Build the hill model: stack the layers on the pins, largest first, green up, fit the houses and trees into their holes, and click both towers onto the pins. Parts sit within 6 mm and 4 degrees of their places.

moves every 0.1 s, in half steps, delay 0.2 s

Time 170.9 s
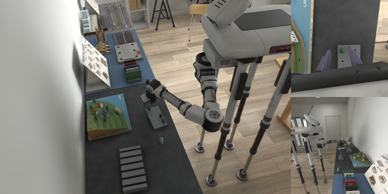C543 R482749506479591537588501548046e562705425

hold
hold
R494526500
R493552501501500499500
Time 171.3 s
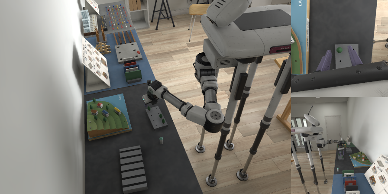C543 R484750506479591537588501547046e564706425

R493560501
R496548501e503524500
R497528500501500501500e501508501
Re503502500
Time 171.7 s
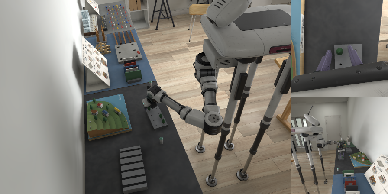C543 R482759506480590538588500547046e563711425

hold
R500500500500500500460
R500500500500500500460
R500500500500500500460
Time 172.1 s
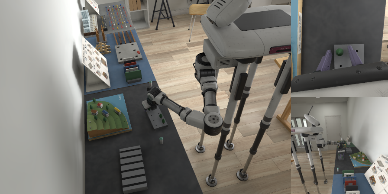C543 R482762506480590538588500547046e564712425

R500500500500500500460
hold
hold
R500496500
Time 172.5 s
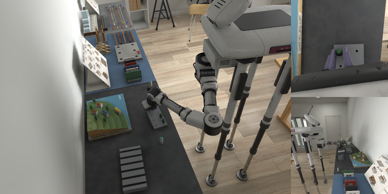C543 R482762506480590538588500547019e564712425

R500472500
R496448498500498500500
R468444489500490500500
R436456478500482500500e462470503
R411470468500476500500e449476506
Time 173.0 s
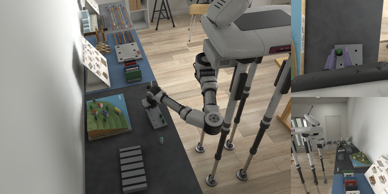C543 R482757506480590538588500547018e563710425

R404480463500472500500e446480509
R401486463499470501500e449486509
R400488462499470501500e446482512
R400488462500470503500e444482516
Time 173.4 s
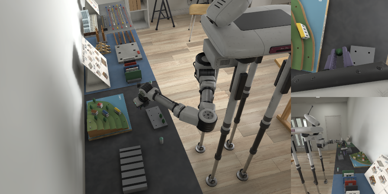C543 R466750500475590535580499560018e554705426

R400490462501470501500e444490516
R403486462499472501500e443484520
R410494464499474501500e444490522
R428508472499478501500e457496518
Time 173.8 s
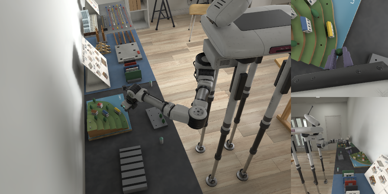C543 R446747493468590529566499575018e543702429

R450522481500484500500
R475526490
R492518497
R501510499
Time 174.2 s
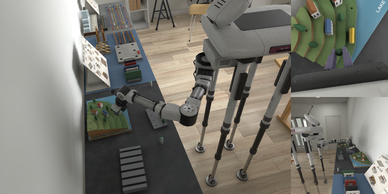C543 R431748487464590524554499584018e533701433

R501504499
hold
hold
hold
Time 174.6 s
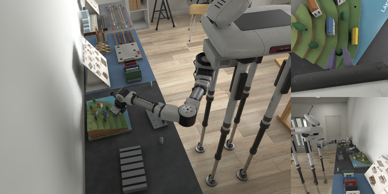C543 R430750487464590523553500585018e533703433

R501504501499500501500
R500508503497500503500
R499512501
R499512501
R500514500
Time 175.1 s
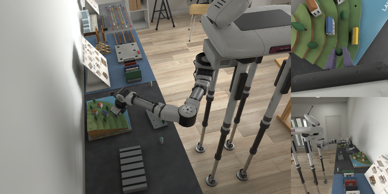C543 R430751487463590522553501585018e533703433

R500514500
R500516500
R500516500
hold
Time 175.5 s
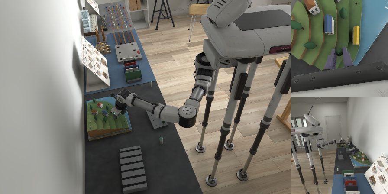C543 R430754487462590522553501585018e533705433

hold
hold
R500502500500500500511
hold
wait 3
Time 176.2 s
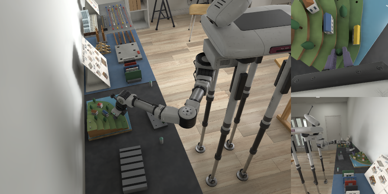C543 R430756487462590522553501585018e533706433

hold
R501482499e501484499
R503452497e503468497
R517428498500504500517
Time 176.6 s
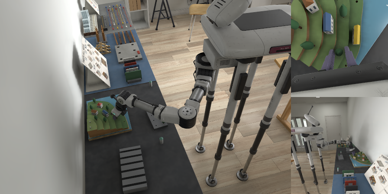C543 R430756487462590522553501585029e533706433

R540426499500510500500
R568448500500520500500
R595478500500532500500e573500473
R615502501501538499500e586518472
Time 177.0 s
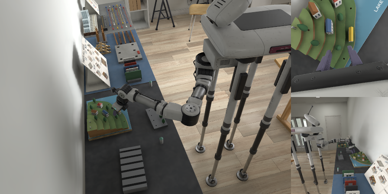C543 R435743487463590524557501582046e536700432

R623512501501540499500e596522474
R624512502501540499500
R623514504500540497500
R622512502500540497500e591530492
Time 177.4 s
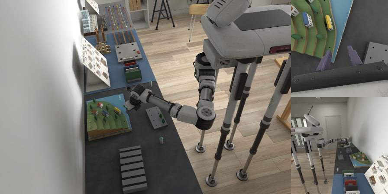C543 R458743487470590532576502565046e553702426

R623514501500540497500e595526497
R622512499501540499500e593526504
R617514501503538497500e587526509
R596516501500532497500
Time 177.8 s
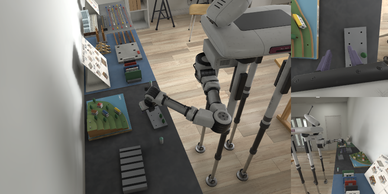C543 R483745487481590538590501543046e572708424

R569524501500522497500
R541524500501514499500
hold
R504504499
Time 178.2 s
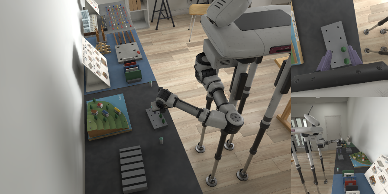C543 R500749487489590542597500525046e587713426

hold
hold
R498528504499500499500
R500552508
R500562508e500526506
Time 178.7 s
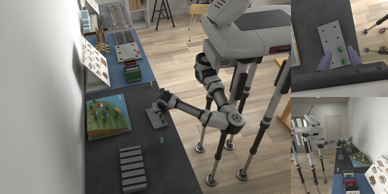C543 R501750486490590542597500523046e589714427

R501550504e503518506
R501530501
hold
hold
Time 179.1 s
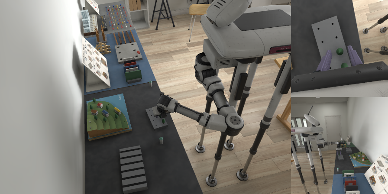C543 R501761488491590542597499523046e590719428

R500498500500502500460
R500500500500502500460
R500500500500500500460
R500500500500500500460
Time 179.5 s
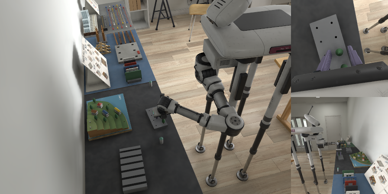C543 R501762488491590542597500522046e590720428

hold
hold
R500496500
R499470499
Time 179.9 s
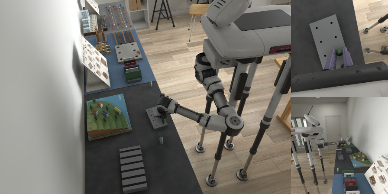C543 R501762488491590542598500522018e590720428

R491444502500496500500
R460444515500486500500e452464487
R425462531500476500500e420466484
R399480538500468500500e394472489
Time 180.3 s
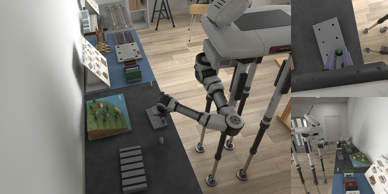C543 R501756488490590542597500523018e589717427

R394490541500464500500e394480494
R392494542501462501500e395480501
R392494542500464503500e392476510
R391494541500464503500e395478515
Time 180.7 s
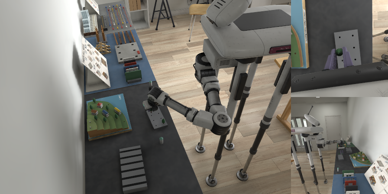C543 R483751495483591539591499542018e570711425

R391494541500464503500e396478523
R391494541500462503500e395478528
R391496541499462501500e397478535
R391496541500462500500e396480544
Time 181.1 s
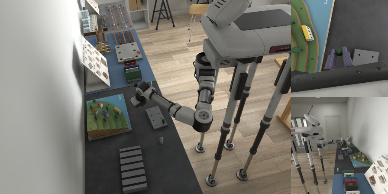C543 R461749503473590534578499563018e548706428

R391492538501464501500e403480548
R394496538500464503500e407486553
R394494538500464503500e411480560
R394496538499464501500
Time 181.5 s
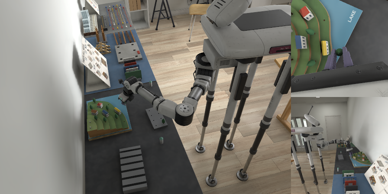C543 R440748512466590526559499580018e527702436

R399498535499466501500
R418510529499472501500
R444526519500480503500
R471530507500488503500
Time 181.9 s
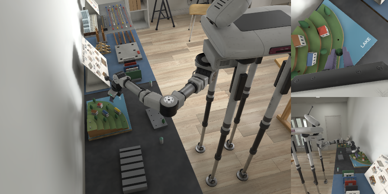C543 R419747520460590517538499592018e509699449

R490522501
hold
hold
hold
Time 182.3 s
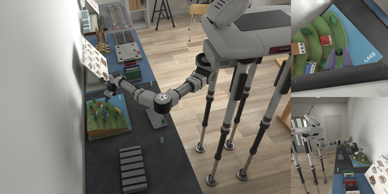C543 R411751523458590513529500596018e504701455

hold
R500508500500500497500e496498501
R499516501e494502503
R499520501e497504503
R499518499
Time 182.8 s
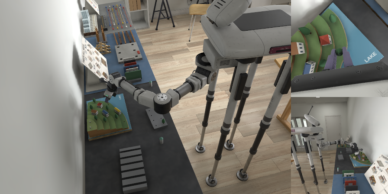C543 R411753523459590513529499596018e504701455

R499512499
R500514500
R500516500
R500516500
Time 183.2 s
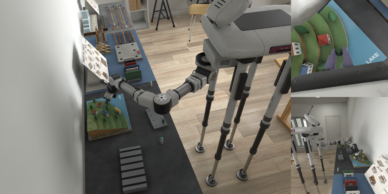C543 R411756523459590513529499596018e504703455

R500510500
hold
hold
R500504500501500499511
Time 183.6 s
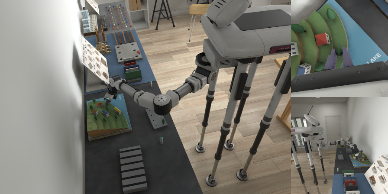C543 R411758523459590513529499596018e504704455

hold
hold
hold
hold
hold
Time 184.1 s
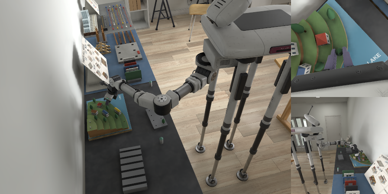C543 R411758523459590514529499596019e504704455

R501480499
R504450499
R514428492500504500517
R532424484500510500500e524458476
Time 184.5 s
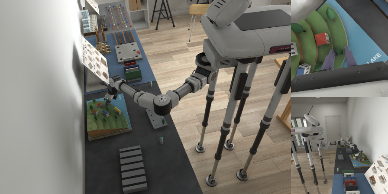C543 R411758523459590514529499596029e504704455

R558444471499518499500e546468455
R582472460500526500500e569490436
R600496452500532500500e586512429
R604506448500536500500e593522430
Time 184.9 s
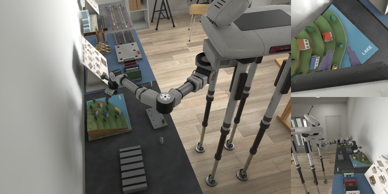C543 R417744520460590516535499594047e509697450

R607508448500536497500e598526435
R607502448501536499500e603520441
R610508448501534499500e607524451
R607510448500534500500e611528458
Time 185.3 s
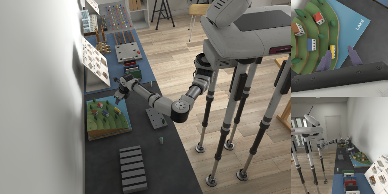C543 R437743509464590524556500583046e527700436

R607506448499536499500e606526468
R607506448500536497500e607528475
R607506448500536497500e608530482
R607504448501534499500e612526489
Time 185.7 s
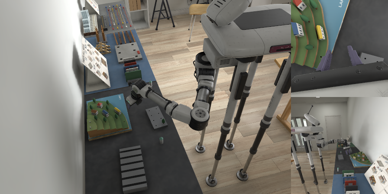C543 R459745499471590532574500567046e549705427

R608506446500534500500e612528498
R610506445501536499500e610524505
R606506446501536499500
R600508449501534499500
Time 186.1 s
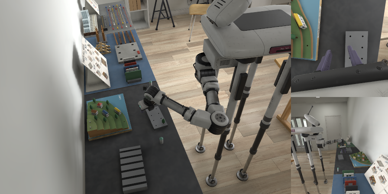C543 R481746488479590538588500548046e572711425

R584512458499528499500
R562522470499520499500
R536522483499512499500e536510510
R514512492
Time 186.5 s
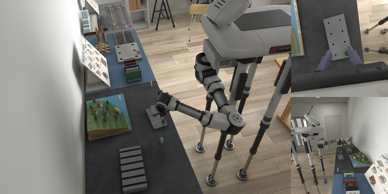C543 R500747478488590541596500527046e592716428

hold
R500502500
hold
hold
